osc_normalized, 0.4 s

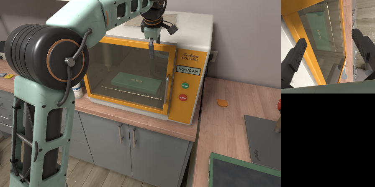R 644 -179 534, 37 -6 -93, -92 14 -37, 80. Camera -43 -250 837, 77 15 -62, 19 -98 0

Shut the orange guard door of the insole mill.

done
